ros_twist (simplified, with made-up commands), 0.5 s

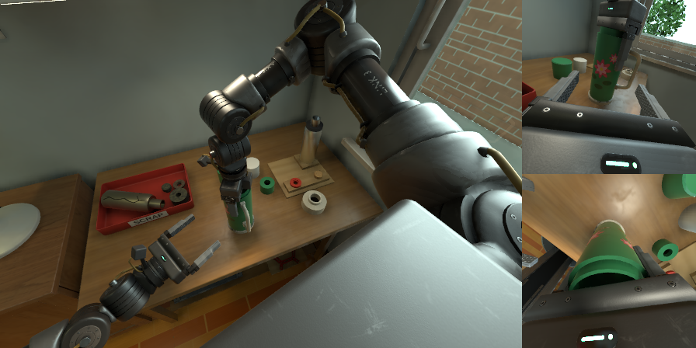R 446 -168 138, 0 0 -100, 76 -65 0, 82. L 410 -42 130, 26 -97 0, -97 -26 0, 102. Base. Camera 115 -41 660, 55 -35 -76, -54 -84 0

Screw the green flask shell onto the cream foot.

right_twist: {linear: {x: 0.001, y: 0.000, z: -0.001}, angular: {x: 0.00, y: 0.00, z: -2.08}}
right_gripper: {position: 0.072}
left_twist: {linear: {x: 0.000, y: 0.000, z: 0.000}, angular: {x: 0.00, y: 0.00, z: 0.00}}
left_gripper: {position: 0.102}
cmd_vel: {linear: {x: 0.000, y: 0.000}, angular: {z: 0.000}}
